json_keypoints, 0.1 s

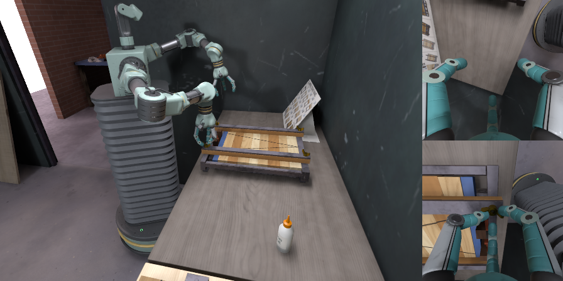R 346 -390 132, 0 0 -100, -58 81 0, 23, tips 0 -16 145, 22 7 147, -17 10 146. L 547 33 240, 23 -8 -97, -93 -31 -20, 100, tips 0 58 147, 51 -29 146, -50 -29 147. Base. Camera 185 -1344 663, 16 86 -48, 98 -20 -3
{"right": {"points": [346.0, -389.8, 252.2, 358.6, -407.3, 132.2, 333.7, -372.6, 132.1], "thumb": [0.0, -16.0, 144.9], "index": [21.8, 7.1, 146.9], "middle": [-16.5, 9.6, 145.6]}, "left": {"points": [519.4, 42.6, 356.3, 491.2, 15.0, 228.2, 602.9, 51.6, 251.7], "thumb": [0.0, 57.5, 146.6], "index": [50.7, -29.2, 146.5], "middle": [-50.0, -29.0, 146.6]}, "base": [0.0, 0.0, 0.000]}

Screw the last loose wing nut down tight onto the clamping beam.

{"right": {"points": [344.4, -391.7, 250.6, 351.4, -402.5, 130.6, 337.3, -380.9, 130.6], "thumb": [0.0, -16.6, 145.4], "index": [12.9, 7.6, 144.4], "middle": [-14.1, 8.1, 144.6]}, "left": {"points": [519.3, 42.4, 356.4, 491.0, 14.7, 228.2, 602.9, 51.5, 251.9], "thumb": [0.0, 57.7, 146.2], "index": [50.9, -29.1, 146.2], "middle": [-50.6, -29.1, 146.5]}, "base": [-0.1, -0.1, 0.000]}
